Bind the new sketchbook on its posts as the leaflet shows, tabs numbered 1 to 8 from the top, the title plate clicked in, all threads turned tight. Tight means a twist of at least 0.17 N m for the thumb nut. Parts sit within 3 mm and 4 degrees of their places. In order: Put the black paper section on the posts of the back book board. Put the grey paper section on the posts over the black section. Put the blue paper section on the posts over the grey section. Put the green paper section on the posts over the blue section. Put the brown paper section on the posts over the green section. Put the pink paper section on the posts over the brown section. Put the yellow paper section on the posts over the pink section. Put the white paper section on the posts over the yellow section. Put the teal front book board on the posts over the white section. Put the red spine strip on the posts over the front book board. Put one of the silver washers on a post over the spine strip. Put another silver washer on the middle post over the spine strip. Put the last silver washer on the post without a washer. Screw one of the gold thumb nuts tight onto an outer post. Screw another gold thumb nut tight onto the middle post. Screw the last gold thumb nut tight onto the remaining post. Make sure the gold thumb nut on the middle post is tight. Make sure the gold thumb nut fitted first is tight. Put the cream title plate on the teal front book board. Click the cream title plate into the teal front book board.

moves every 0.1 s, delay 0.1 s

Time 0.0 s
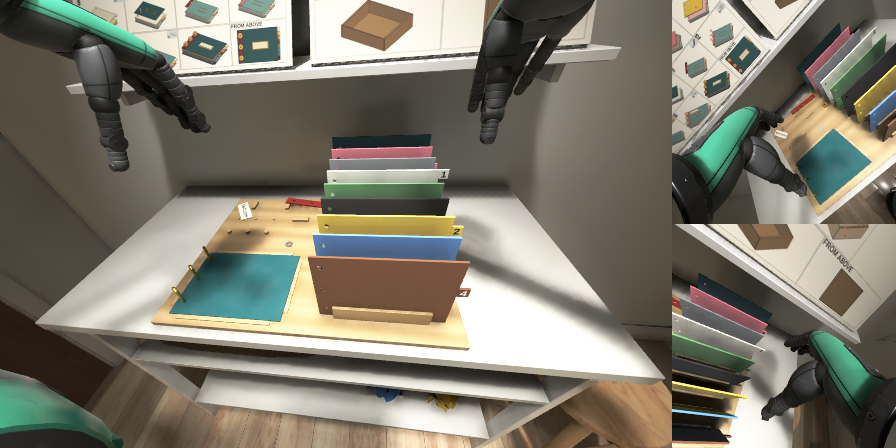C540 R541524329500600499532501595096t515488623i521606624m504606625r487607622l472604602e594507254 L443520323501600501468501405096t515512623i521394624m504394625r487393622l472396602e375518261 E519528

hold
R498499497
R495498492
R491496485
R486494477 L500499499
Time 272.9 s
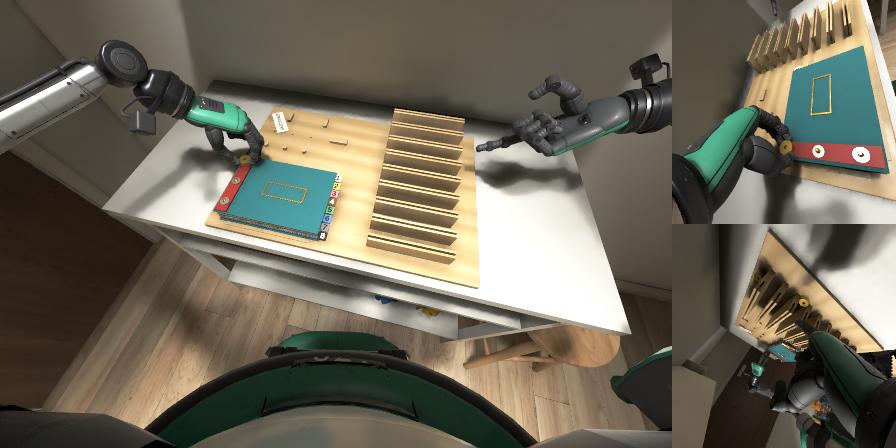C561 R569560341406474521474597504056t517521606i527643597m506540564r490538559l479538554e618556245 L446593346501600499403500476016t515468624i524438625m506436625r490457556l478459551e381545268 E501552

L498500501500549500500t498492497i499505498m500506498l500499500e530502535
L498500501500548500500t497494498i500504499
L498499501500541500500
L499499501500532500500t497493498i499505499
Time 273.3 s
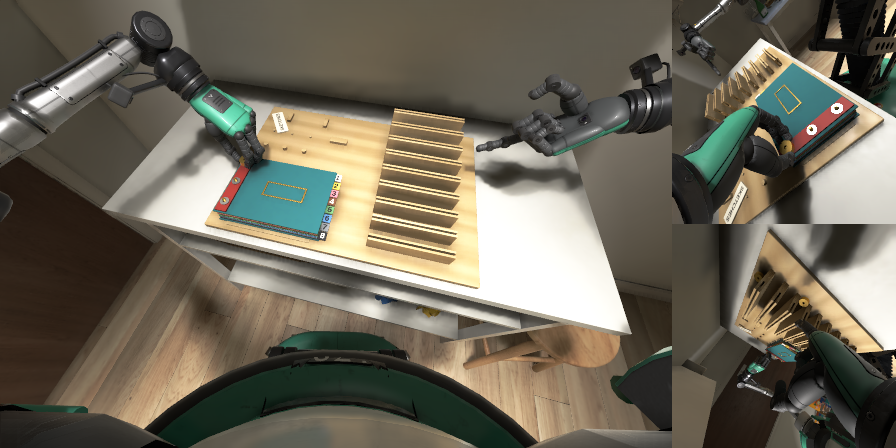C561 R569560341406474521474597504056t517521606i527643597m506540564r490538559l479538554e618556245 L446593346501600499413501550017t515468624i524438625m506435625r490457556l478458551e396546285 E501552

L499499500500519501500t497494498m500506498
Lt498493498
Lt498491498i499506499m500507498
Lt498490497i499506498
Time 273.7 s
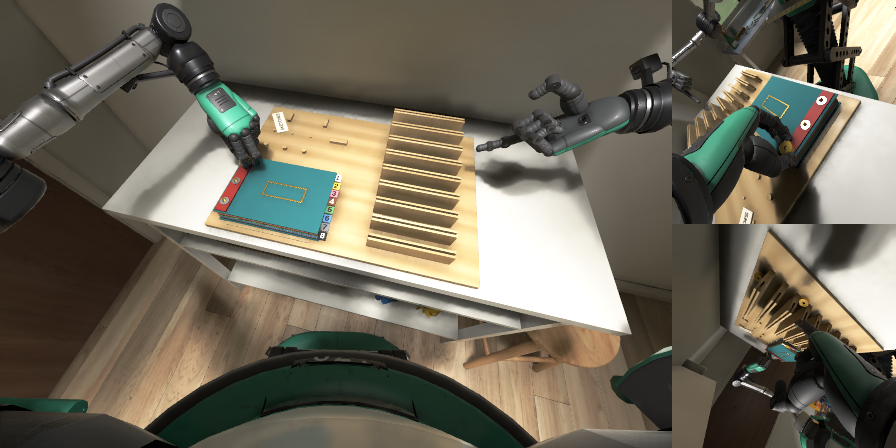C561 R569560341406474520474597504056t517521606i527643597m506540564r490538559l479538554e618556245 L446593346500600499423501564016t515468624i524438626m506436625r490457556l478458551e400546289 E501552

Lt498492498i500505498m500506498
L499500500500498500500t499498499i500501499m500502499
L499500500500495500500t500501500i500499500m500499500
L499499500500486500500t500502500i499498500m500499500
L500499500501476500500t500502500i500498500m500498500
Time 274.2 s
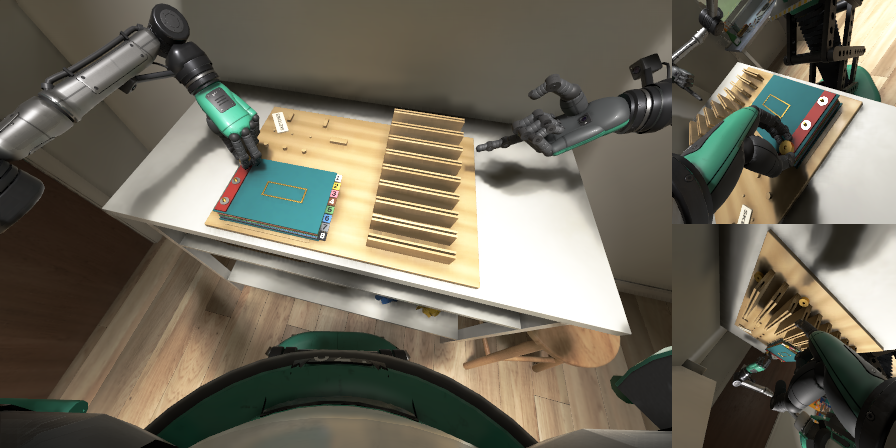C561 R569560341406474520474597504056t517521606i527643597m506540564r490538559l479538554e618556245 L446593346500600499417501556019t515469624i524436625m506434626r490457556l478458551e398546287 E501552

L500499500501464500500t500503500i500498500m500498500e473499476
L500498500500456500500t500503500i500497500m500498499
L500498499500452500500
L501499499500452500500i499499500m500500499
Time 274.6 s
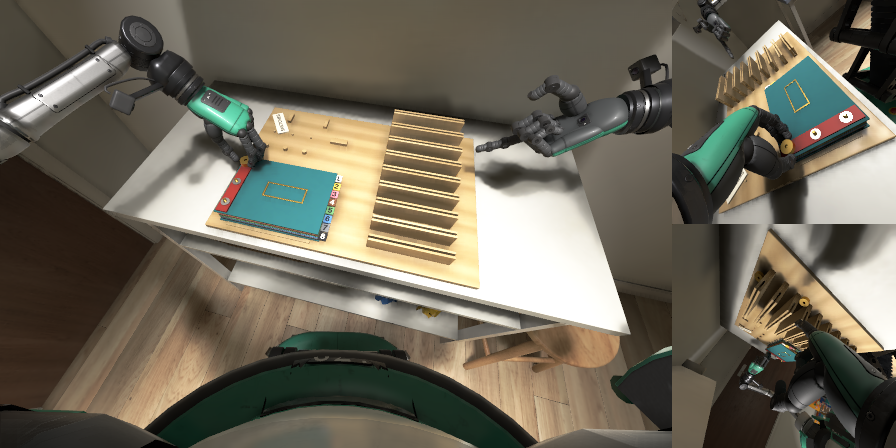C561 R569561341406474520474597504056t517521606i527643597m506540564r490538559l479538554e618556245 L446593346500600499400500501026t515473624i524433625m506431625r490457556l478458551e387546276 E501552

L502500499501451500500m500501500
L501500499501451500500t500501500i500499500r500501502l500501501
L501499499501453499500e484487478
L501499499501454499500t500501500r500503503l501502505
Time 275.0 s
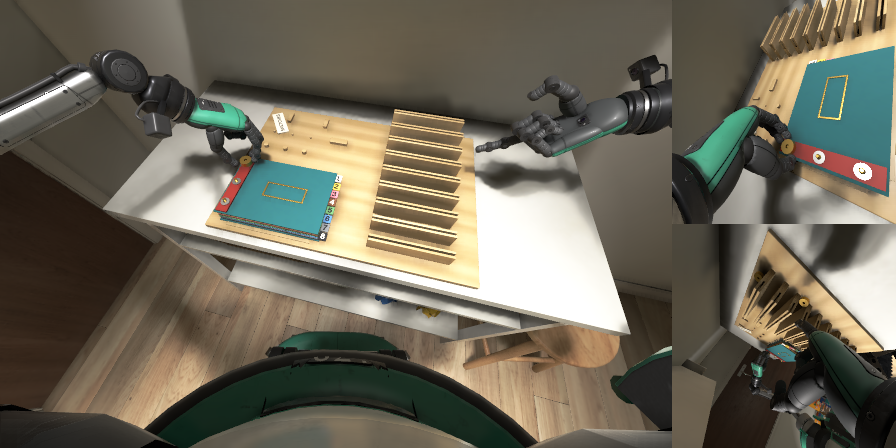C561 R569561341406474520474597504056t517521606i527643597m506540564r490538559l479538554e618556245 L446593346500600499418499443026t515473624i523432625m506432625r490457557l478458552e380544266 E501552

L501499500501454500500t500501500r500503504l501501504
L501500500500453500500r500501506l500501502
L501499500500452500500r500500505l501502503
L501499501501452500500
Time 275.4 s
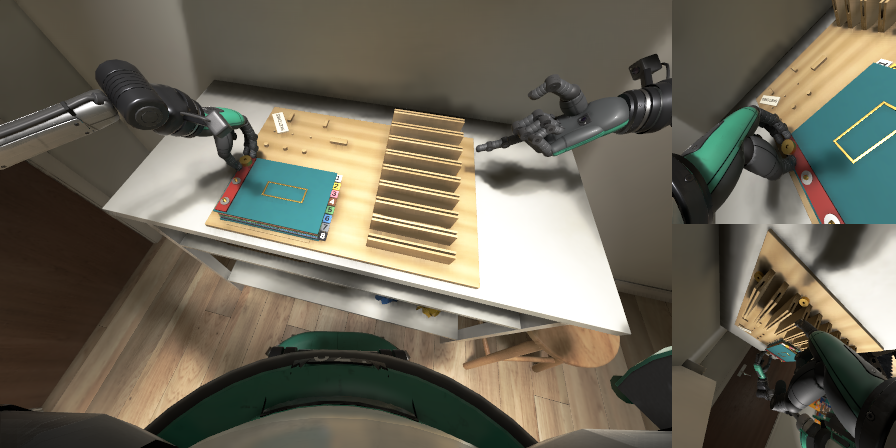C561 R569560341406474520474597504056t517521606i527643597m506540564r490538559l479538554e618556245 L446592346501600500479500402027t515474624i523432625m506432625r490460563l478461556e378542264 E501552

L500500501501451501500r500500502l501500504
L500501501500451501500r500500502l500500501e524515530
L500501500500457501500l500499501
L500501500500465501500
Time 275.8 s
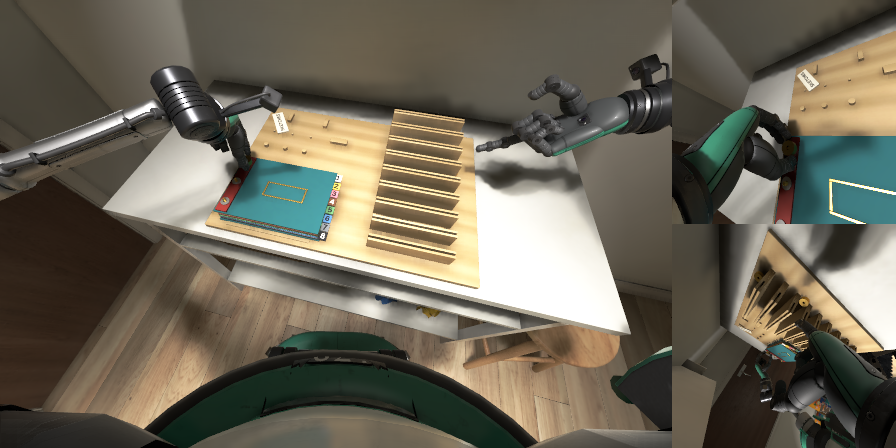C561 R569561341406474521474597504056t517521606i527643597m506540564r490538559l479538554e618556245 L446592346501600501539501408027t515474624i523432625m506432625r490460566l479461559e384547271 E501552

L500502499499478501500
hold
hold
hold
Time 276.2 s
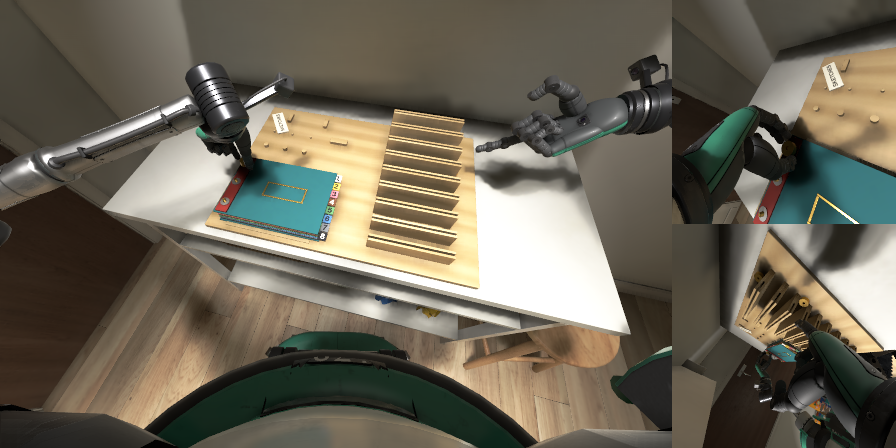C561 R569561341406474520474597504056t517521606i527643597m506540564r490538559l479538554e618556245 L446593346500600501561501421027t515474624i523432625m506432625r490460566l479461559e391551278 E501552

L500500500500500500500
Lt500497500i500504500m500504500
Lt500496500i500505500
Li500505500m500504500
Lt500501500i500505500m500504500
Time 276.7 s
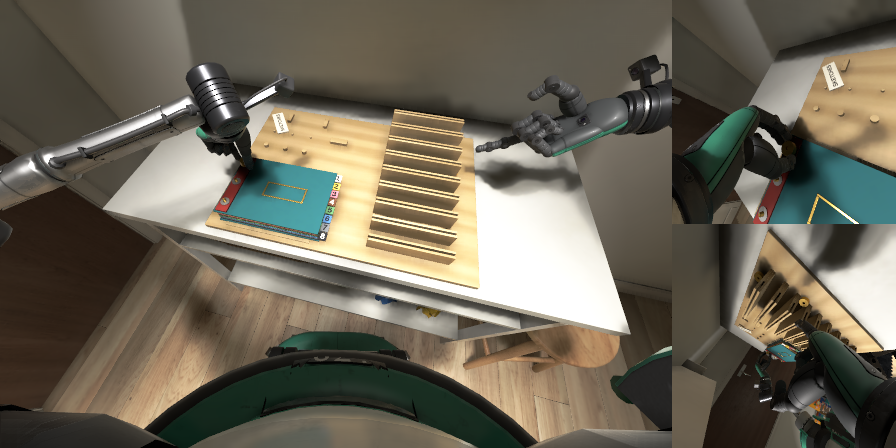C561 R569561341406474520474597504056t517521606i527643597m506540564r490538559l479538554e618556245 L446593346500600501561501421021t515472624i523436625m506436625r490460566l479461559e391551278 E501552

Li500505500m500504500
Li500501500m500504500
Lt500499500i500502499m501500500
Lt501494499i500504499m500501499r500500499
Lt501489498i499506498m500503498r500500497l500500498
Lt501489497i499507498m499505498
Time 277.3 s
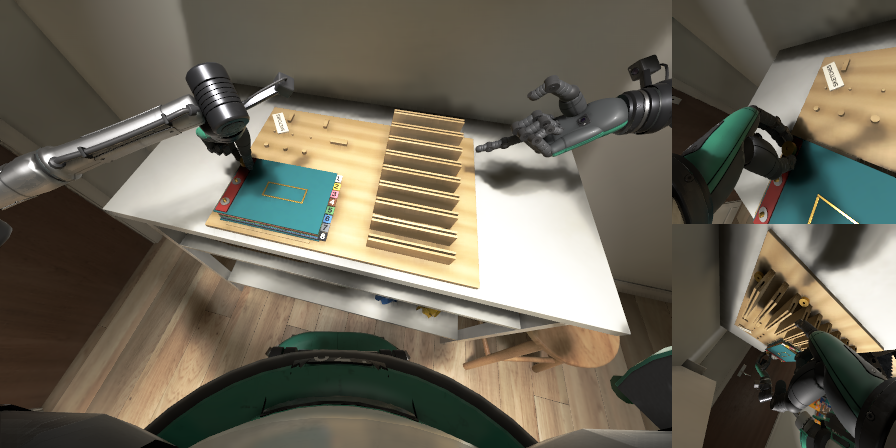C561 R569561341406474521474597504056t517521606i527643597m506540564r490538559l479538554e618556245 L446593346500600501561501421018t515472624i524439626m506439625r490460565l479461559e391551278 E501552

L500499499500504500500t501489497i499507498m500505498r500500497l501500497
L500499499500514500500r500500497
L500500499500526500500t501492498m500504499r500500497l501499498
L501500499499538500500r500500497l500500498
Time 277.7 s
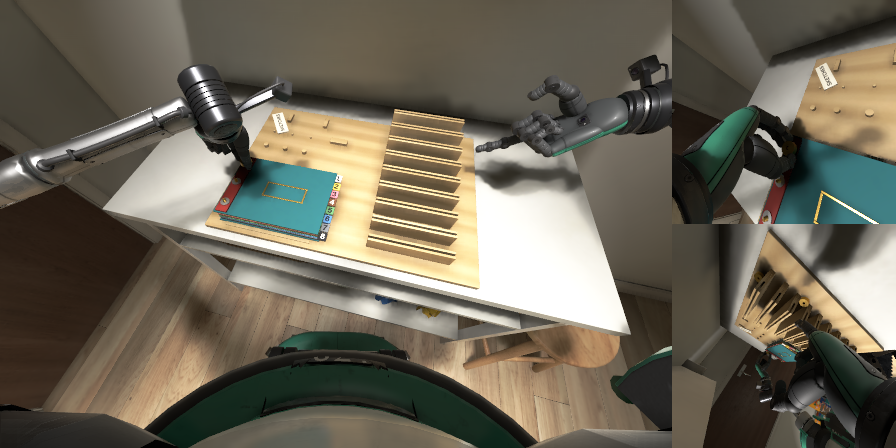C561 R569561341406474520474597503056t517521606i527643597m506540564r490538559l479538554e618556245 L446593346500600501545501410017t516471624i524439626m506440624r490460561l479460556e387549274 E501552

L501500499499546499500t499491498i498508498r500500497l500500498
L501500499500549499500t499490497i498509497m500504498l500500498e477481473
L501500498500548499500t499489497i498510496m500504498r500499498l500499498
L501500498500547499500l500499498
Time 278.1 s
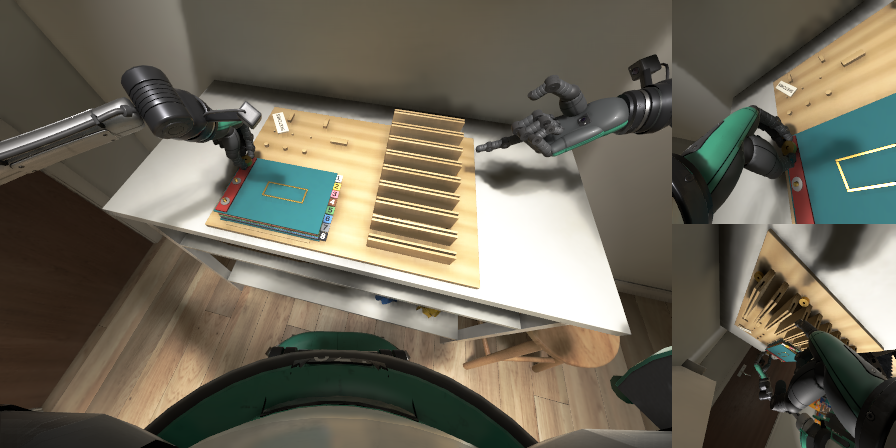C561 R569560341406474521474597503056t517521606i527643597m506540564r490538559l479538554e619556245 L446593346500600500479500402016t516470624i524438626m506440625r490460558l479460553e378542264 E501552

L501500498499547499500i498511497r500499498
L500500498499547499500r499499499l500499499
L500500498500547499500t498491498r499499499
L501500498500548499500
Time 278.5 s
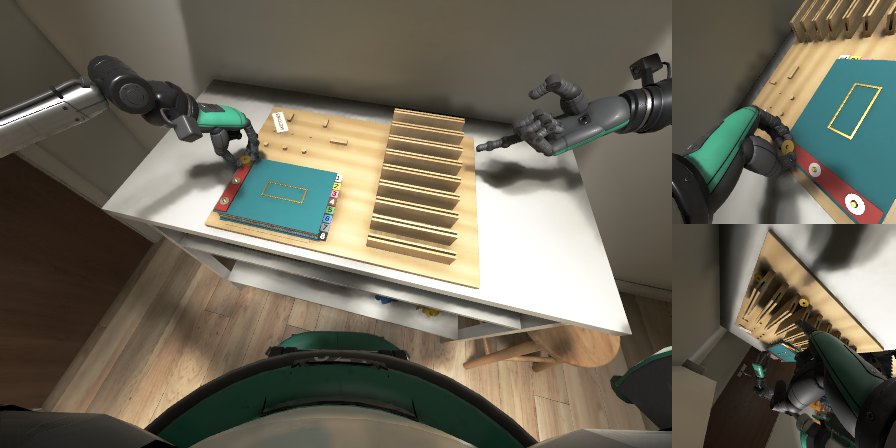C561 R569560341406474521474597503056t517521606i527643597m506540564r490538559l479538554e618556244 L446593346500600500423500436015t517469624i524437626m505440624r490458557l478459551e378541264 E501552

L501500498499549499500t496491498i498512496m501504499r500498499
L501500497499550500500t493491497i498511496
L501500495499551500500t497492498m501500500
L501499494499551500500e530503535
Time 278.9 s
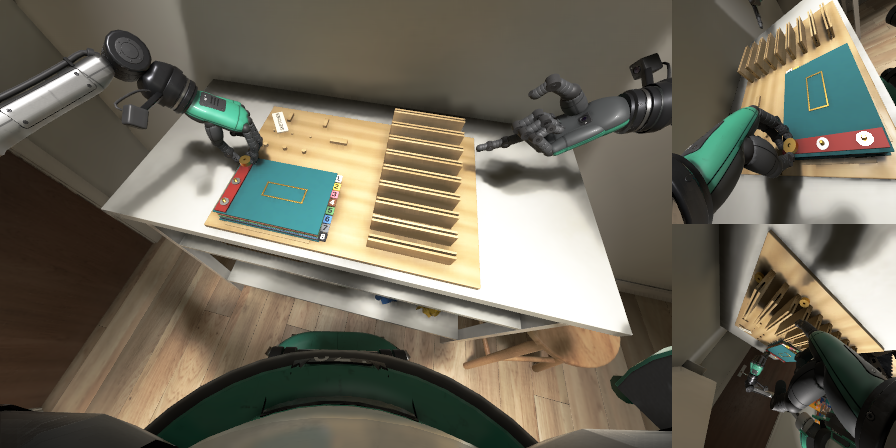C561 R569561341406474521474597503056t517521606i527643597m506540564r490538559l479538554e618556244 L446593346500600500400500501012t512468623i524437626m506444623r490457556l478458551e386546275 E501552

L499499495499548500500t503493498i498513496m500498501e532499534
L498499497499541501500t503494498i499511497m500501499e530497529
L498499498499532501500
L497499498499519501500i499512496
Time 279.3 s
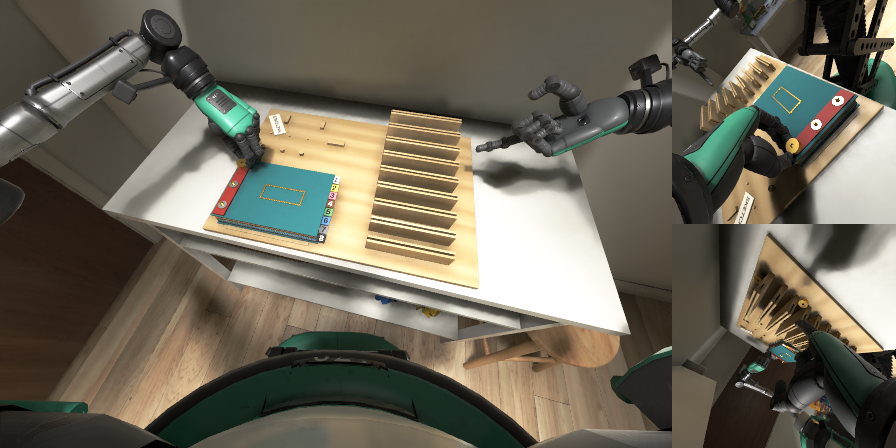C561 R569561341406474521474597504056t517521606i527643597m506540564r490538559l479538554e618556245 L447593346501600500417501556011t513466623i524437626m506444623r490457556l478458551e398546287 E501552

L496499499t502496499
hold
Li499510497
Lt502497499i499507498
L496499499499498501500t500499500i500502500
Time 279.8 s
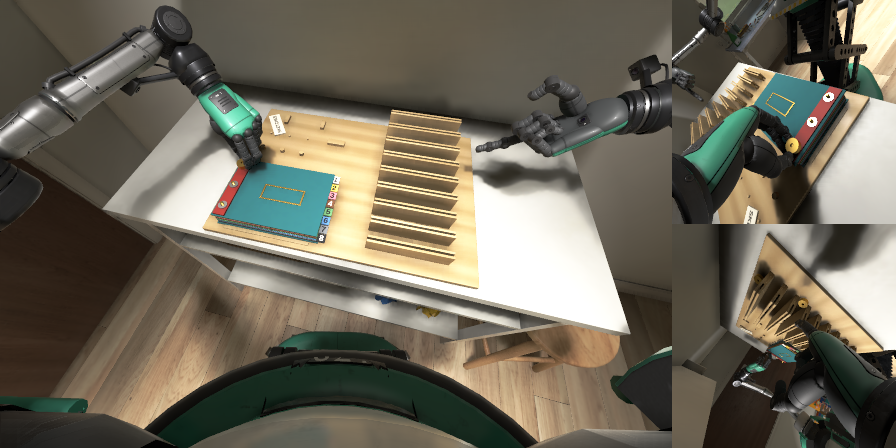C561 R569561341406474521474597504056t517521606i527643597m506540564r490538559l479538554e618556245 L447593346501600500421501562011t513466623i524437626m506444623r490457556l478458551e399546288 E501552

L496499499499494501500t500501500i500499500m500499500
L497499499500486501500t500502500m500498500
L497498498500475501500t501503500i500499499m500497500
L498498497500463500500t501503500i500499499m500497500
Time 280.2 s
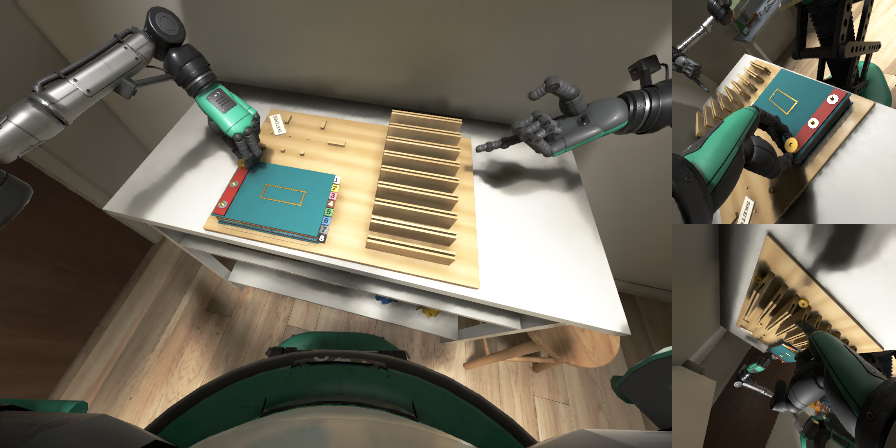C561 R569561341406474520474597504056t517521606i527643597m506540564r490538559l479538554e618556245 L446593346500600500410500544016t512469623i524434626m506442623r490457556l478458551e395546284 E501552

L498497497500454500500t501504500i499497499m500496500e466496467
L499498497500450500500
L499499497500450500500i500497500m500496500r500501501l500501501
L499500497500450499500t501501501i500499500m500495501r500501502l500501504
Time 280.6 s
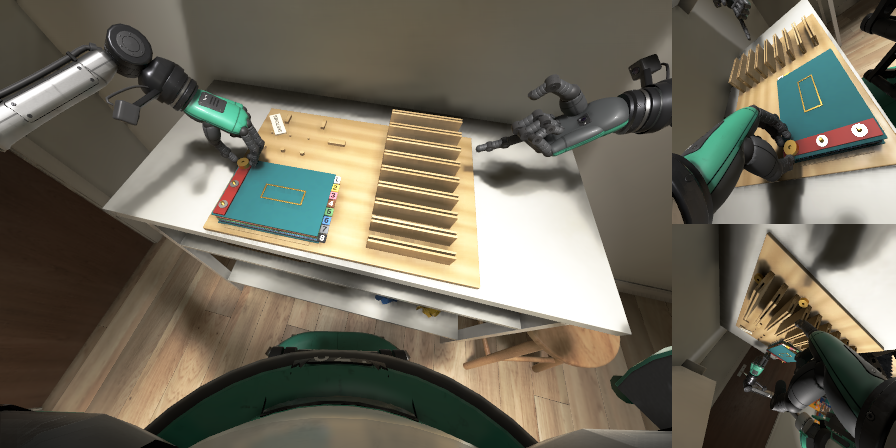C561 R569560341406474520474597504056t517521606i527643597m506540564r490538559l479538554e618556245 L446592345500600500402500478023t513472623i523431625m506438623r490457556l478459551e382544270 E501552

L499500497500450499500m500496502r500503503
L500501497500451499500t501501501m500497502r500502505l500500502
L500501498501454500500t501501501i500501500m500498501l500500502
L500501499501460500500
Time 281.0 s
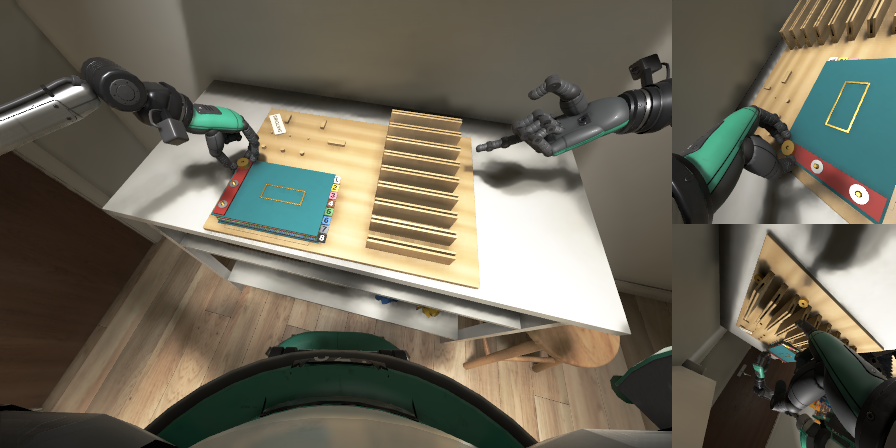C561 R569560341406474520474597504056t517521606i527643597m506540564r490538559l479538554e618556245 L445593344500600500440500420027t514474624i523431625m506433625r490460561l478459555e376540261 E501552

L500501500500467500500t501501500m500499500r500500502
L499501500500479500500r500500502l501500502
Lr500500502
L500499500r500500502
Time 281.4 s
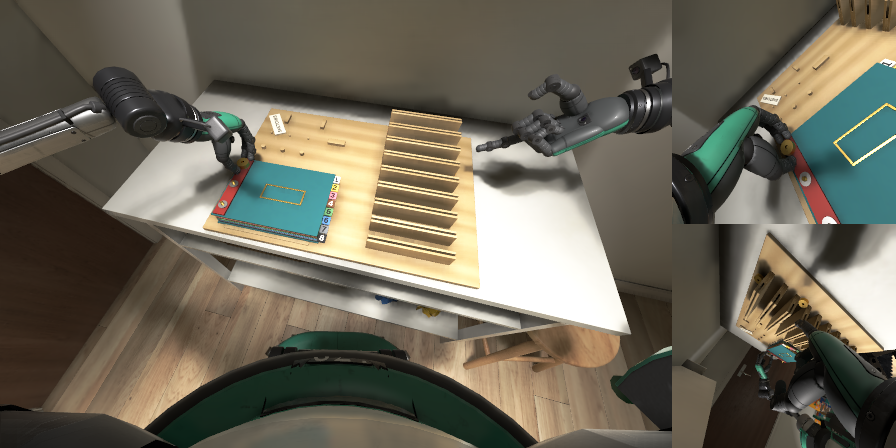C561 R569561341406474521474597504056t517521606i527643597m506540564r490538559l479538554e618556245 L445593344501600500468501405028t515475624i523432625m506432625r490460564l478460557e376541261 E501552

L500499500r500500502l500501501
Lr500500502
Ll500501501
hold
Ll501500501
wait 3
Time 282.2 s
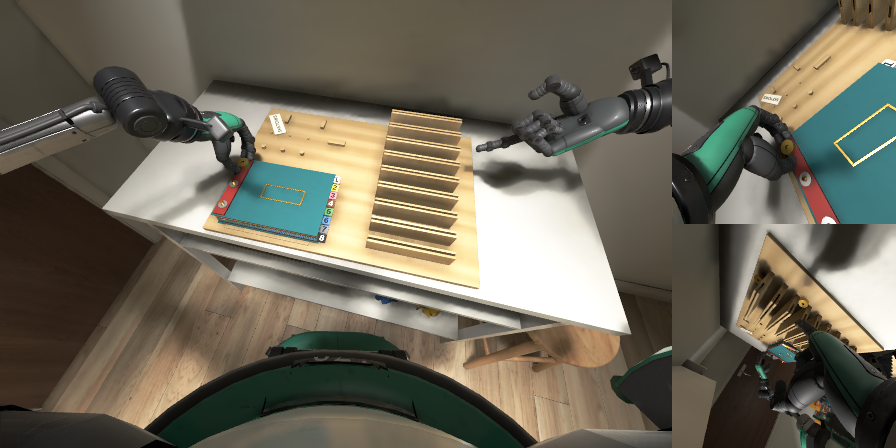C561 R569560341406474521474597504056t517521606i527643597m506540564r490538559l479538554e618556245 L445593344501600500468500405028t515475624i523432625m506432625r490460566l479461559e376541261 E501552

L501500501e500497502
hold
hold
hold
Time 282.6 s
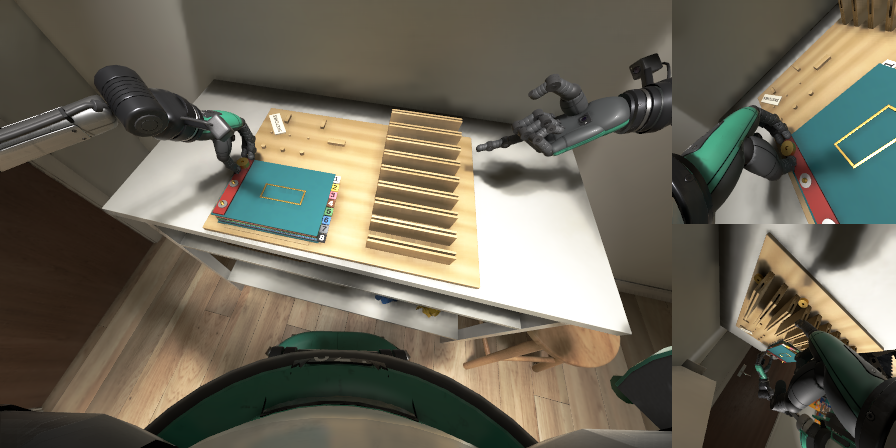C561 R569560341406474521474597504056t517521606i527643597m506540564r490538559l479538554e618556245 L445593344501600500468501405028t515475624i523432625m506432625r490460566l479461559e376540261 E501552

Lt500498500i500503500m500502500
Lt500496500i500505500m500504500
Li500505500m500504500
Lt500496500i500505500m500504500
Lt500501500i500505500m500504500
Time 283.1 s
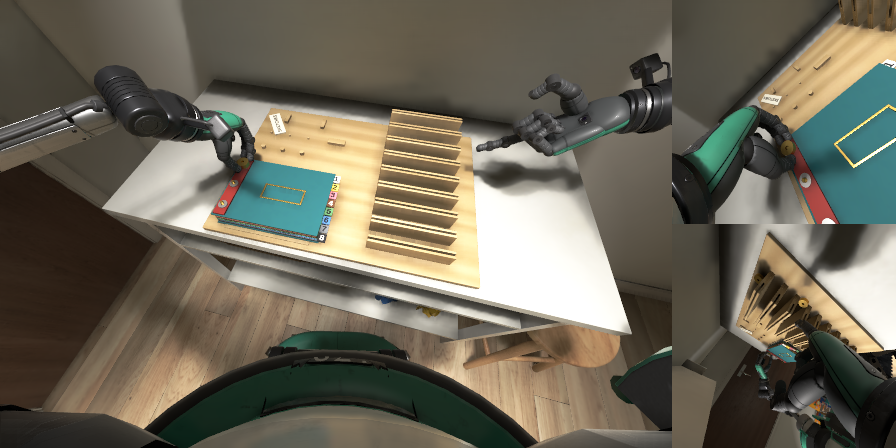C561 R569560341406474521474597504056t517521606i527643597m506540564r490538559l479538554e618556245 L445593344501600500468501405021t515472624i523437626m506436625r490460566l479461559e376540261 E501552

Li500501500m500504500
Lt501493498i500504498m500502499
Lt502477493i498511496m499508496r500500497l500500498
Lt504465486i497517493m499515492
L500499499t505463483i497519492m499517491r500500497l501500497
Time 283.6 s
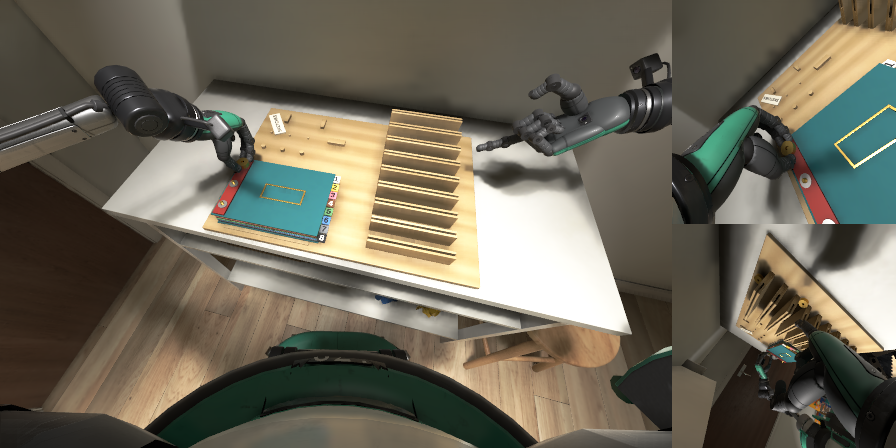C561 R569560341406474521474597504056t517521606i527643597m506540564r490538559l479538554e618556245 L445593344501600500468500405017t514470624i524439625m506439625r490460565l479461558e376540261 E501552

L500499500500502500500i497520492r500500497
L500499500500511500500t506468486i497519493m499516493r500500497l501500498
L501499500500520500500t504475491i497515495m499512495r500500497l500500498
L501499500500518499500r500500497l500500498
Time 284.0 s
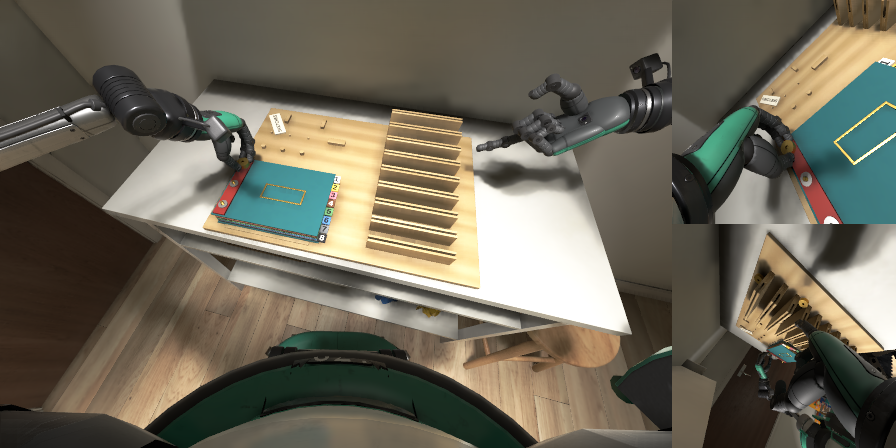C561 R569560341406474521474597504056t517521606i527643597m506540564r490538559l479538554e618556245 L445593344500600500458500409015t515469624i525438625m506440624r490460561l479461555e376540261 E501552

L501499499500513499500t502473490i497517494l500500498
L501500499500517500500t501473489r500499497l500499498
L501499499500523500500t501469487i496519492m500512494l500499498
L501499499500518500500t501468485m500513493
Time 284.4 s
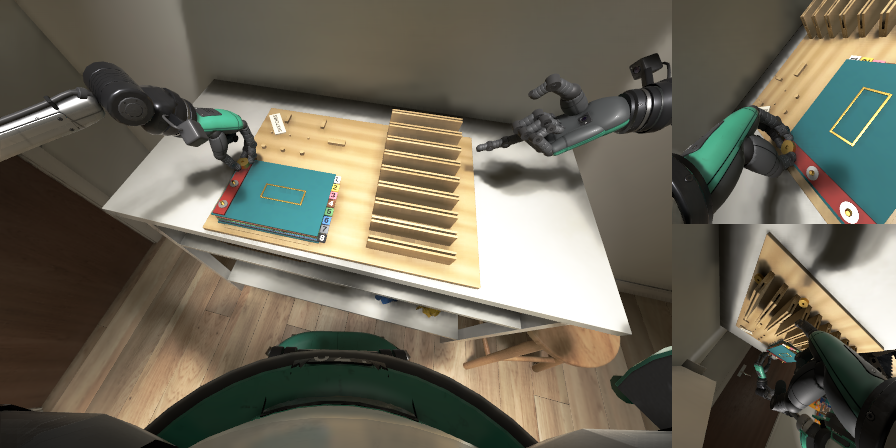C561 R569560341406474521474597504056t517521606i527643597m506540564r490538559l479538554e619556245 L445593344501600500436501423014t518469624i525439625m505441624r490460558l479460553e376540261 E501552

Lt500465483i495521491m500515492r499499499l500499499
Lm501514493l500499499
Lt498466484r500499499
Lr500498499
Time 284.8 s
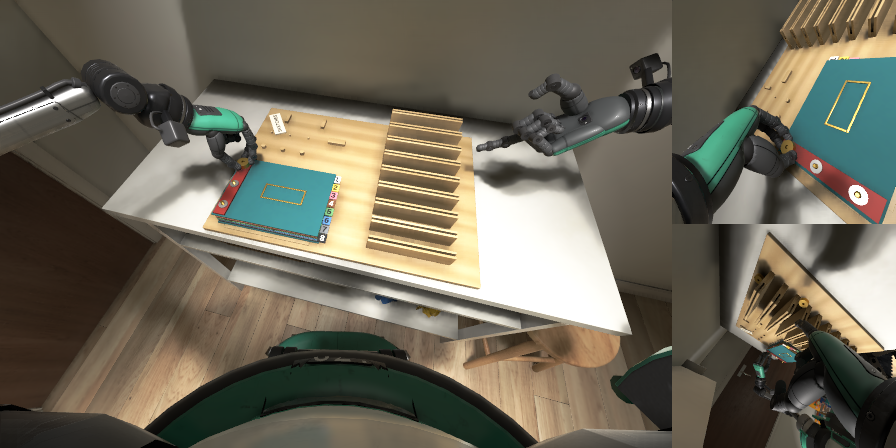C561 R569560341406474521474597503056t517521606i527643597m506540564r490538559l479538554e619556244 L445593344501600500428501430013t519468624i524438626m505441624r490459557l478459551e377540261 E501552

L501499499
Lt496466484m499514493
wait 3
L500499499500510500500
L500499500500519500500t495466484
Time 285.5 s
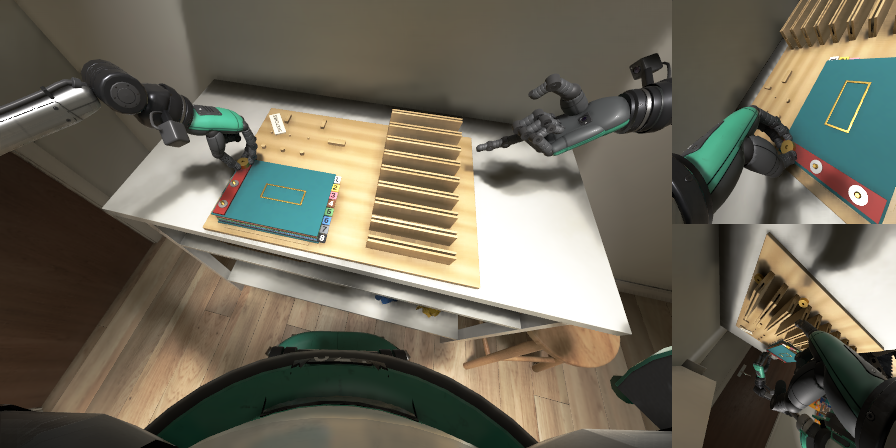C561 R569560341406474521474597504056t517521606i527643597m506540564r490538559l479538554e619556245 L445593344501600500427501431013t519468624i523438626m504441624r490457556l478458551e377540262 E501552

L501499500500523500500
L501499499500522500500
L501499499500515500500t492467483i497523490
Lt490467484
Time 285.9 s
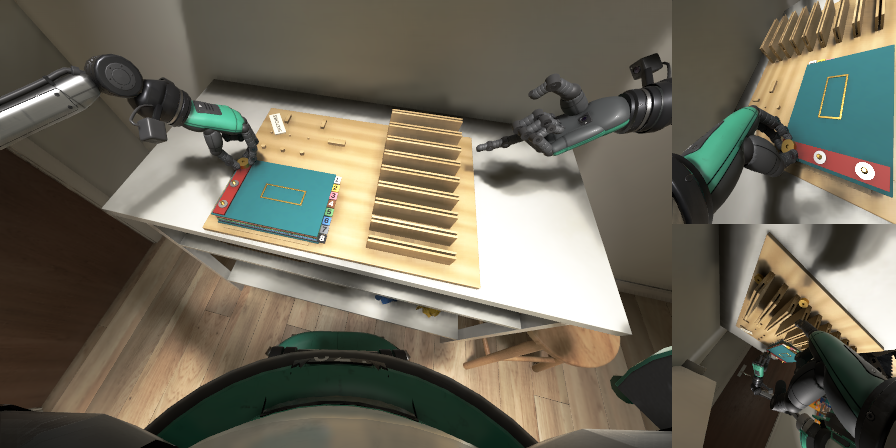C561 R569560341406474521474597503056t517521606i527643597m506540564r490538559l479538554e619556244 L445593345501600500410501456012t522467624i523437626m504443624r490457556l478458551e379542265 E501552

Lt488467484m501511494
hold
Lt492474489i496518493m501509495
Lt496491497i499506498m501503498
Lt500501500i500499500m500499500
Lt499501500i500499500m500498500
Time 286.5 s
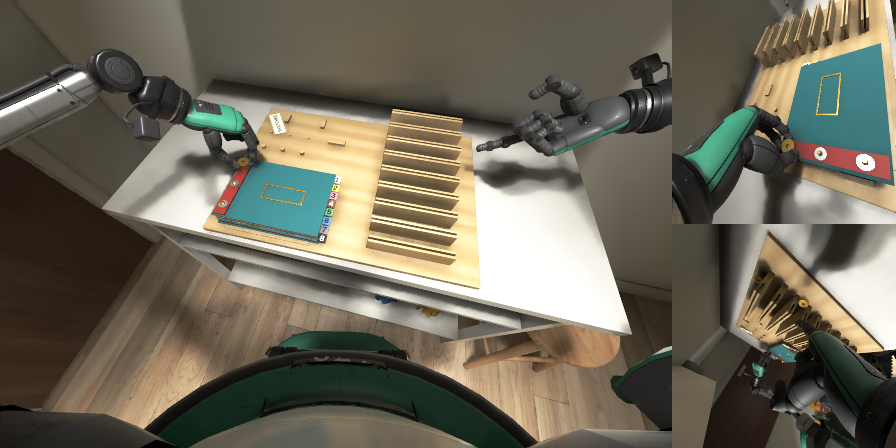C561 R569560341406474521474597503056t517521606i527643597m506540564r490538559l479538554e619556244 L445593345501600500409501458014t524468624i525436626m504443624r490457556l478458551e379542265 E501552

Lt498502500i500499500m500497500
Lt498502500i500498500m500497500
Lt497505500i500495500m500493501r500501501l500501501
Lt494506500i499496499m501491501r500501502l501502503
Lt494504501m502491501r500502506l501502505
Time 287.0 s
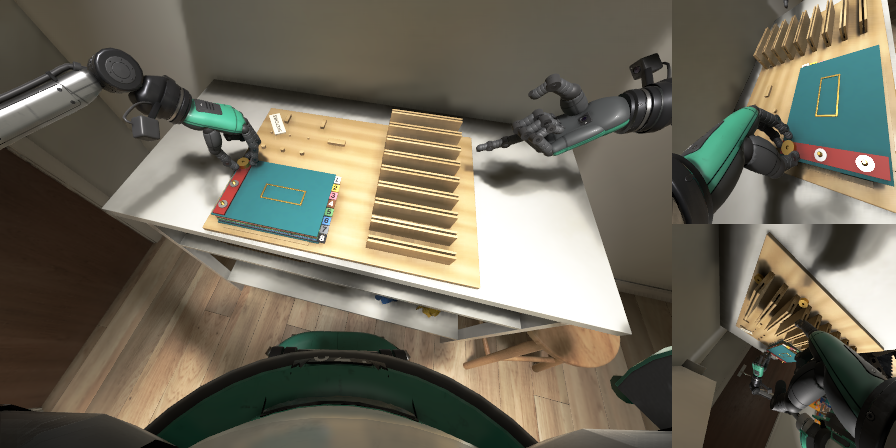C561 R569560341406474521474597504056t517521606i527643597m506540564r490538559l479538554e618556245 L446593344501600500409501458023t522472624i525432626m504437624r490458557l478459552e379542266 E501552

Li499500500m502496501r500501504
Lt497500500
Lm501501500r500500502l500500502
hold
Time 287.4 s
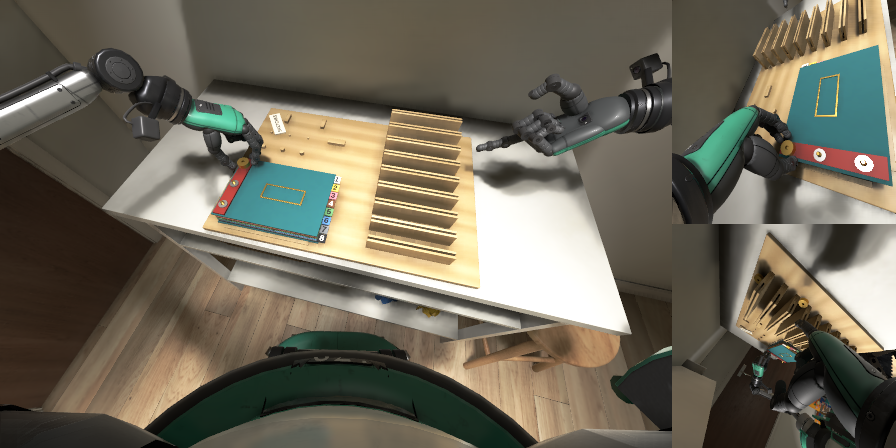C561 R569560341406474521474597504056t517521606i527643597m506540564r490538559l479538554e618556245 L445593344501600500409501458029t515475624i524431626m506431626r490459562l479461557e379542266 E501552

Lr500500502l500500502
Lr500500502l500500502
Lr500500502
Lr500500502
hold
Lr500501501
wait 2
R499503500500500499500
R497506500499500497500
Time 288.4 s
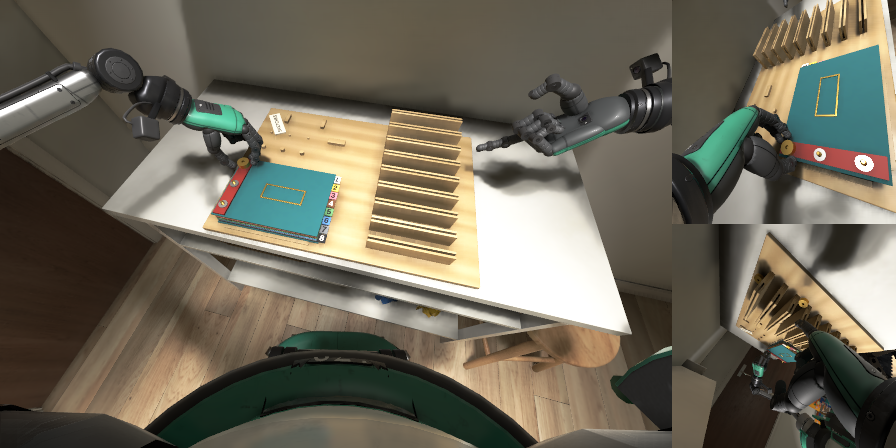C561 R569560341406474521474597504056t517521606i527643597m506540564r490538559l479538554e618556245 L445593344501600500409501458029t515475624i524431626m506431625r490460566l478461559e379542266 E501552

R494512501498500493500
R492517502498499490500
R490522503498499488500
R489524503497500487500
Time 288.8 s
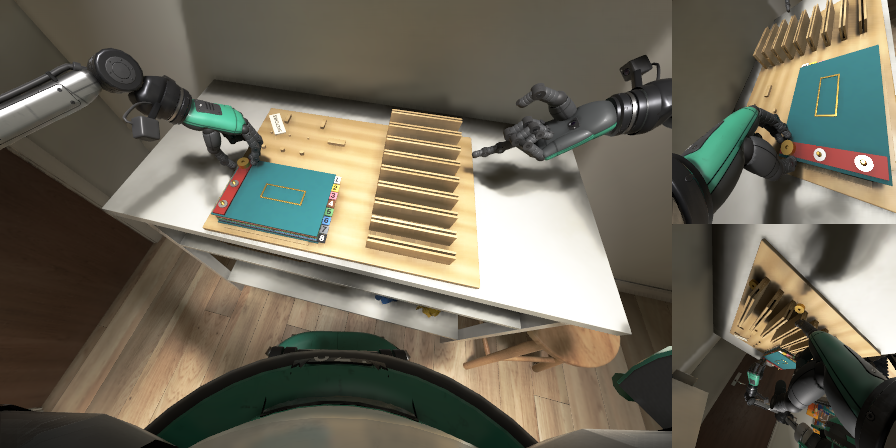C561 R566567342403485520485599501056t517521606i527643597m506540564r490538559l479538554e618555246 L445593344501600500409501458029t515475624i524431626m506431625r490460566l478461559e379542266 E501552

R490525502497500489500
R492523502498500491500
R491519502499500494500
R489514502499500496500
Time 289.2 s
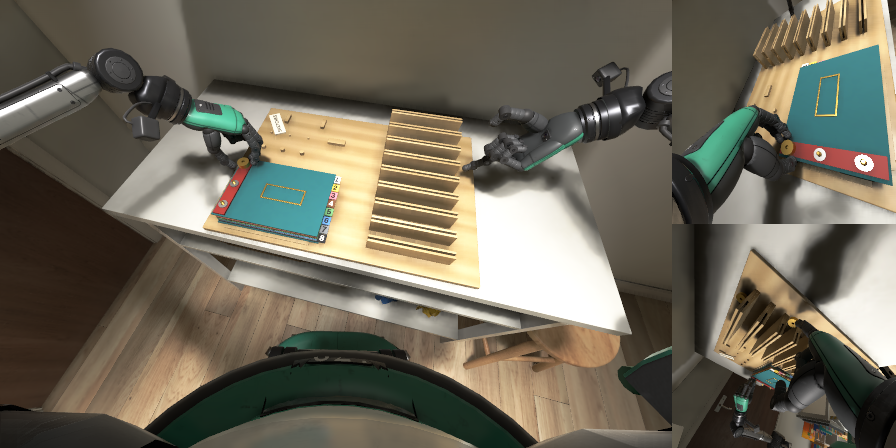C561 R562578343402500520500600498056t517521606i527643597m506540564r490538559l479538554e617556248 L445593344501600500409501458029t515475624i524431626m506431625r490460566l478461559e379542266 E501552

R486507503
R483502504
R482499504
R483499504
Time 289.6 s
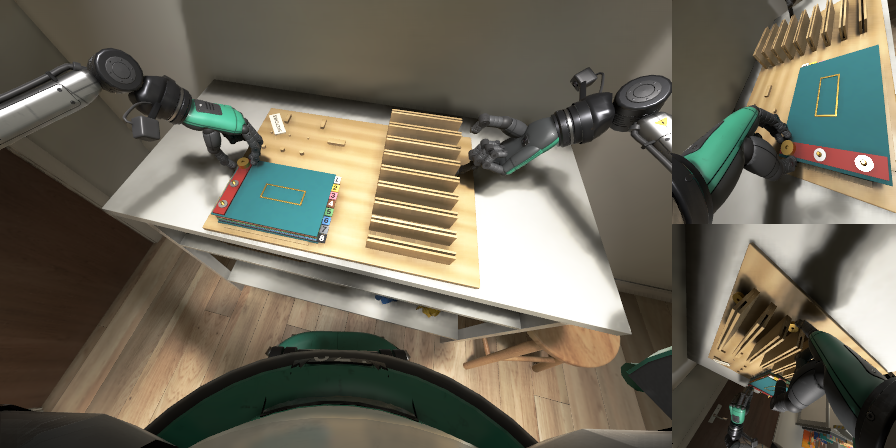C561 R556581344402503520502600497056t517521606i527643597m506540564r490538559l479538554e615559251 L445593344501600500409501458029t515475624i524431626m506431625r490460566l478461559e379542266 E501552

R485499503
R488500503
hold
hold
